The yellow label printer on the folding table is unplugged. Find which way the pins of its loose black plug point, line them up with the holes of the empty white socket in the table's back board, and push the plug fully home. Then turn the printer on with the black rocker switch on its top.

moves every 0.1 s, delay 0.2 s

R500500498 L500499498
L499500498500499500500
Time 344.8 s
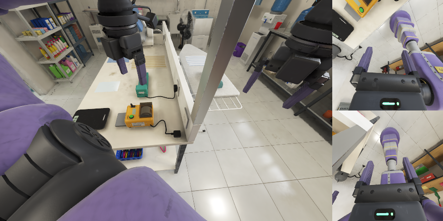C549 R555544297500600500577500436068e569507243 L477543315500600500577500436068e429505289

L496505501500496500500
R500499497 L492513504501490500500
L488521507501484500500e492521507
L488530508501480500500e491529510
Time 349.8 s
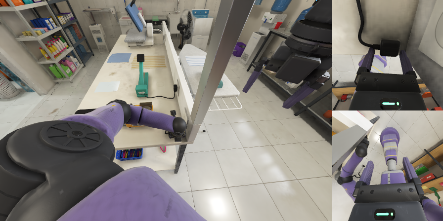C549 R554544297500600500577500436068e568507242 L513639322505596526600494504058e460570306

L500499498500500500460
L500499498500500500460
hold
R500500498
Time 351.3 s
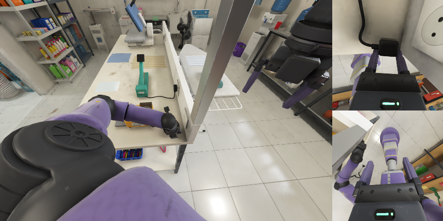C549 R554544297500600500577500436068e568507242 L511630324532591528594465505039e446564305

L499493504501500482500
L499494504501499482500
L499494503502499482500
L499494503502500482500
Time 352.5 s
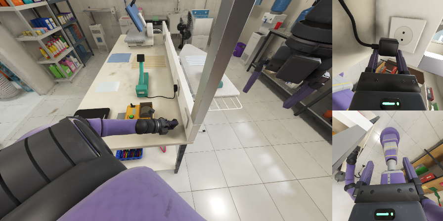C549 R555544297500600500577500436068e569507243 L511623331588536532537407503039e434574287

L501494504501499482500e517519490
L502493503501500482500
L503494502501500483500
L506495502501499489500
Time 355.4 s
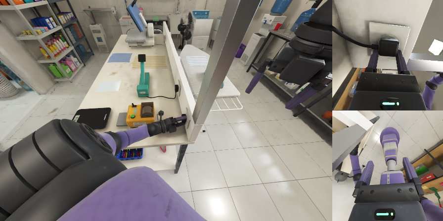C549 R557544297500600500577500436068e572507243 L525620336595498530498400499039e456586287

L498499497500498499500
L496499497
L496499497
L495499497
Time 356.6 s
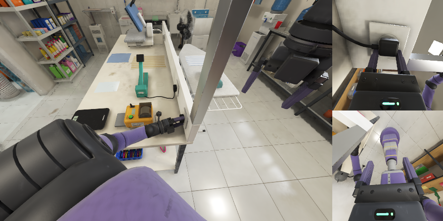C549 R554544296500600500577500436068e568507242 L522620335595498532498400499039e450586284

L500499498
hold
R501500498
L499499498
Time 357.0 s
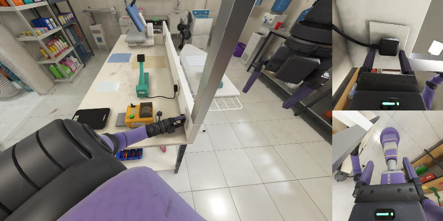C549 R555544297500600500577500436068e568507243 L523620336595498532498400499054e451586285

L491499496
L483499493
L475498491
L468496491499499500500
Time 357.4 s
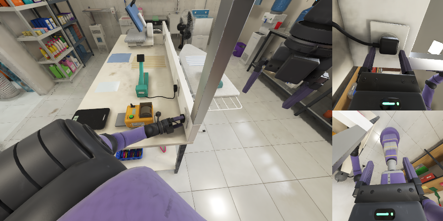C549 R554544297500600500577500436068e568507243 L517620334595498532498400499054e448586283

L465490496497495501500
L465481503495491503500
L468475509493489504500
L472472512491488505460
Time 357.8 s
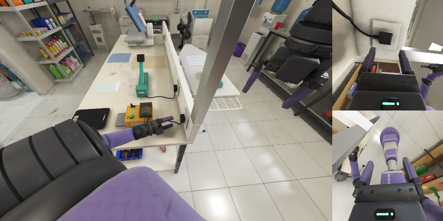C549 R554544297500600500577500436068e568507243 L504616334592502539501400503054e434580279

R501500498 L474473514491487505460
L474476514491486505460
L474480514491486506460
L474482514491486506470
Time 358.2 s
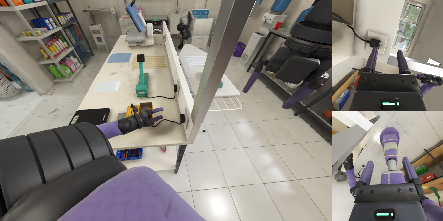C549 R555544297500600500577500436068e569507243 L492605340582516555507402518030e423568276

L473485514491486505500
L472489513491486505500
L472492514491486506500
L472494514491485506500
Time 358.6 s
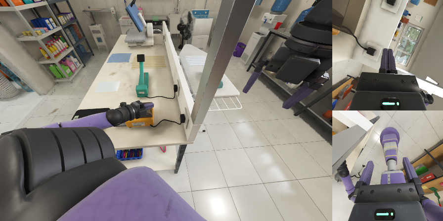C549 R555544297500600500577500436068e569507243 L479599347566534567510407536000e417560274

L472498513491485506500
L472500513491486506500
L471503513491486506500
L471506512491485506500e502500506
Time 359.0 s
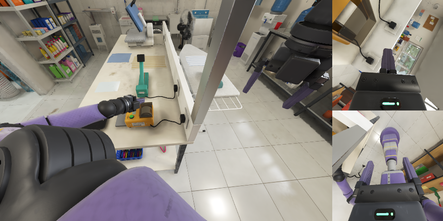C549 R555544297500600500577500436068e569507243 L466598354547549573510414551000e415555274

L471509512491485506500e504507505
L471512512491486506500e506511506
L471516511490486506500e507510508
L471519511490486506500
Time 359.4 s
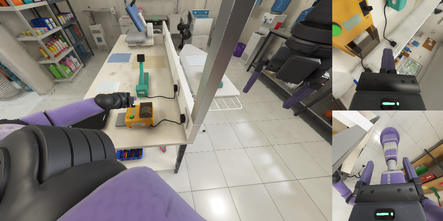C549 R555544297500600500577500436068e569507243 L454603359527562573505423564000e416557276

L471522511491486506500
L472523510491486506500
L477519507492488505500
L482514505494491504500
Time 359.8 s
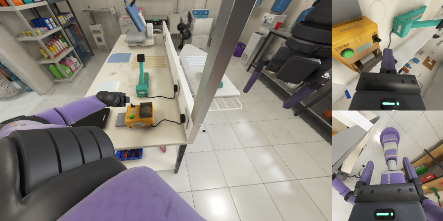C549 R555544297500600500577500436068e569507242 L442613365507574567497433574000e420558282

L490507501497495502500
hold
hold
hold
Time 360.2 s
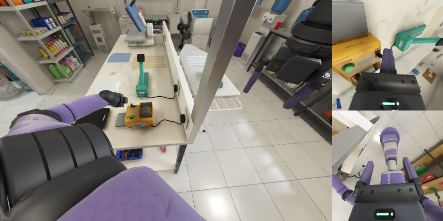C549 R555544296500600500577500436068e569507242 L439616366501577564494436577000e422559285

L503504499
L506508499
L510510499e508508506
L513510499e509509506
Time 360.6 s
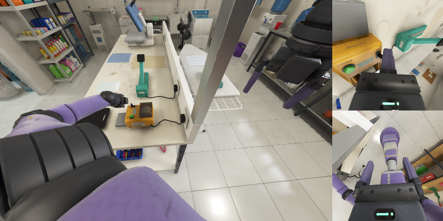C549 R555544297500600500577500436068e569507242 L440619366501577564494436577000e423560286

L513505499
L510501498
L508499497
L506498498
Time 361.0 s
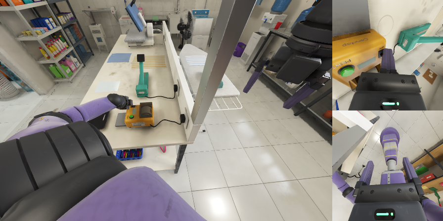C549 R555544297500600500577500436068e569507242 L445622367501577564494436577000e426564287

L504498498
L501498498
L496497497
L491495497
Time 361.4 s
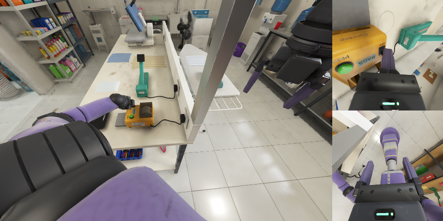C549 R555544297500600500577500436068e569507242 L446622367501577564494436577000e426564287

L487488497
L484479497500499500540
L486470496500499500540
L490465496500500501540
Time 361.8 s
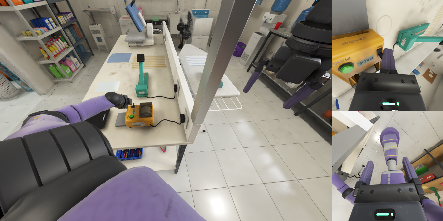C549 R555544297500600500577500436068e569507242 L441617367501577564494436577000e423559286

L493468497500500501540
L495476498501500500540e496492498
L498486499501500500537
hold
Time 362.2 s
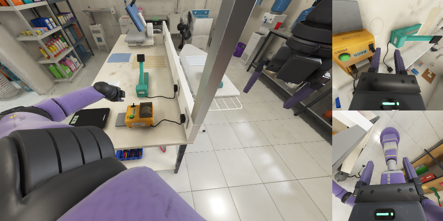C549 R555544297500600500577500436068e569507242 L438604366501576564494436576053e419554283

L500498498
hold
hold
hold
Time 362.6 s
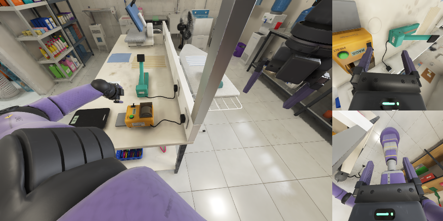C549 R555544297500600500577500436068e569507242 L437603366501576564494436576068e419554283

hold
hold
hold
hold
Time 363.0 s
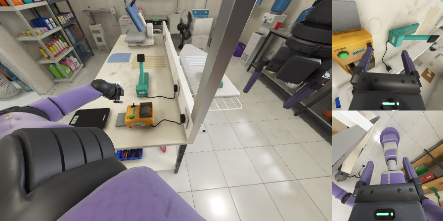C549 R555544297500600500577500436068e569507242 L437603366501576565494436576068e419554283

hold
hold
hold
hold
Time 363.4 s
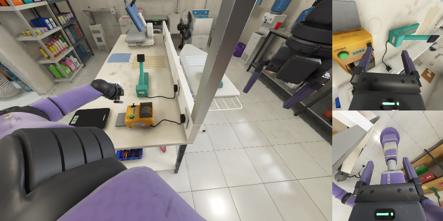C549 R555544297500600500577500436068e569507242 L437603366501576565494436576068e419554283

done
